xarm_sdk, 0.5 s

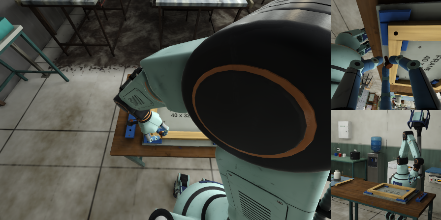R 212 291 105, -7 -35 -93, 94 -34 6, 17, tips 0 -16 146, 15 8 147, -15 8 147. Base. Camera 36 224 669, 47 11 -88, 22 -98 0
arm.set_servo_cartesian([212.0, 291.2, 105.5, 176.4, 20.6, 69.0])
arm.set_gripper_position(104)
arm.move_thumb(0.0, -16.1, 146.3)
arm.move_index(14.8, 8.1, 146.8)
arm.move_middle(-15.0, 8.2, 147.0)
base.move(0.0, 0.0, 0.0)

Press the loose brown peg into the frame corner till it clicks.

arm.set_servo_cartesian([213.7, 329.0, 91.0, 163.3, 8.5, 70.6])
arm.set_gripper_position(16)
arm.move_index(8.3, 7.7, 144.2)
arm.move_middle(-7.9, 7.2, 143.9)
base.move(-0.1, 0.1, 0.0)
